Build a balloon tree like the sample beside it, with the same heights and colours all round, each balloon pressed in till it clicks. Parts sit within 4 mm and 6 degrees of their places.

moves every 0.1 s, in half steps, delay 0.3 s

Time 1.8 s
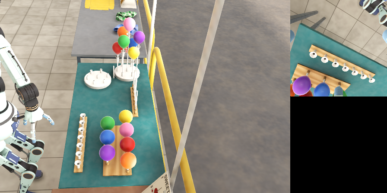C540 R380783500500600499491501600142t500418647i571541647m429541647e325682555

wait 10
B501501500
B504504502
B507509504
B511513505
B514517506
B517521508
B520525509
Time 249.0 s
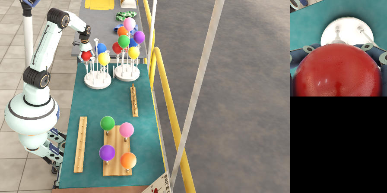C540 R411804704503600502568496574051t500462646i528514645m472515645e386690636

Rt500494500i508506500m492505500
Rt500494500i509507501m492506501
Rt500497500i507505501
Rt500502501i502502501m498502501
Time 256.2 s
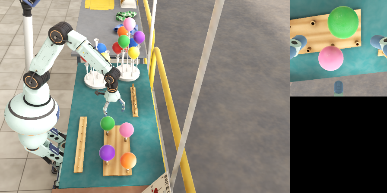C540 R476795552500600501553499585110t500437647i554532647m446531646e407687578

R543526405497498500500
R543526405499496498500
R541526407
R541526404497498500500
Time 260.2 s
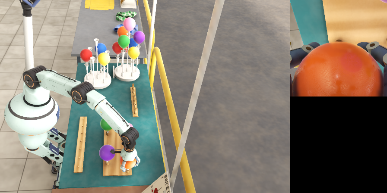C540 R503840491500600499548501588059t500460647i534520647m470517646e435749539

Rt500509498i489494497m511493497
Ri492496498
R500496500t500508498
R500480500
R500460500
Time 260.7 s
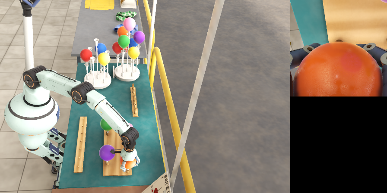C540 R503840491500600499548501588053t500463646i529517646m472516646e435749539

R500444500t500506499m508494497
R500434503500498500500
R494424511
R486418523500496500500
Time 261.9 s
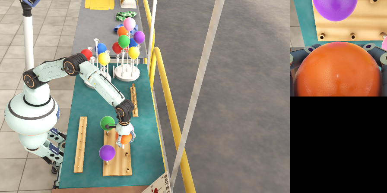C540 R492803511502600499541501591051t500464646i529517646m473516646e422705557

R451466593500492503500
R451468593500490503500
R451470593501490502500
R449472594503490500500
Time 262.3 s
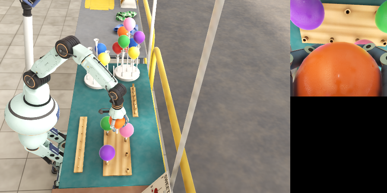C540 R481794531502600499536501593051t500464646i529517646m472515646e411691571

R450474596501490502500
R452472597501490502500
R455474594501490502500
R456474596501490502500
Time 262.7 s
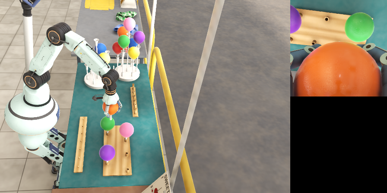C540 R469788552502600499529501596051t500464646i529517646m472515646e397681582

R457472597501490502500
R457472597501490502500
R459474599501490502500
R460472601501490502500i494498498m509493496
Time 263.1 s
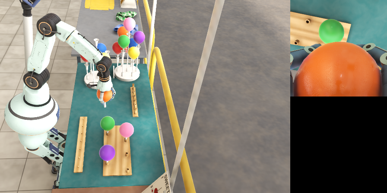C540 R459782573502600498521501598051t500464646i529517646m472515646e383675589

R461472599504490502500
R464472599504488502500
R466474601501488502500
R467474602501490502500m507494497
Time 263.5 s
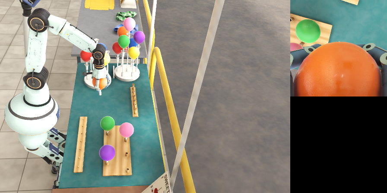C540 R450776595502600498514502599051t500464646i529517646m473515646e371673591

R468472604501490502500
R470472603501490502500
R471472604503490500500i495498499m509493497
R471474607503490500500
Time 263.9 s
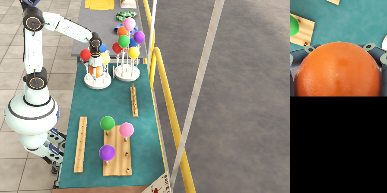C540 R442770617501600499505501600051t500464646i529517646m473515645e366672590

R472474606501490502500
R475472606503490503500
R476472607503490503500
R478474606503490500500
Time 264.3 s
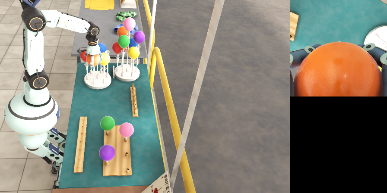C540 R435764640502600499498501600051t500464646i529517646m473515645e369673591

R479474608503490500500
R476476607501490502500
R478478609501492502500
R478480609503492500500
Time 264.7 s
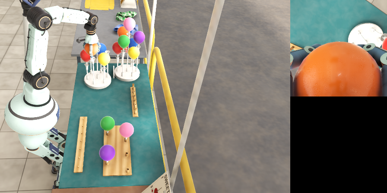C540 R429758663501600499490501599051t500464646i529517646m473515645e376674599

R476486607503492500500
R476490607500492500500
R478496609500492500500
R478506609503492500500
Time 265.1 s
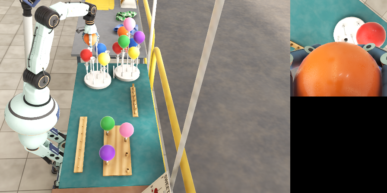C540 R424753686501600500483500599051t500464646i529517646m473515645e381679614

R477520599503494500500
R479534589501494502500
R486546567501494502500
R491556545
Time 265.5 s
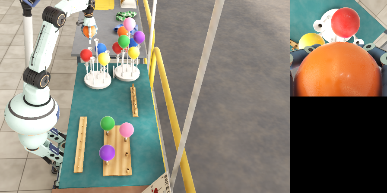C540 R419754710501600500478500597051t500464646i529517646m473515645e385688632

R494550524502498499500
R498538510502498499500m508494497
R501520502
R502506499
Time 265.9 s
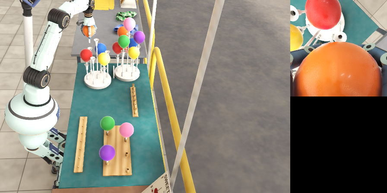C540 R416764723500600499475501597051t500464646i529517646m473515645e386695642

hold
hold
R502518499
R505536496
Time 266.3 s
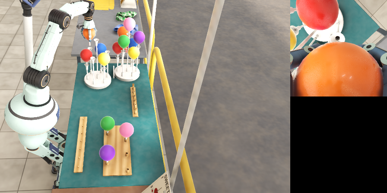C540 R416768724501600500474500597052t500464646i529517646m473515646e386695642

R505542496
R502538499
R500532500
R499524498
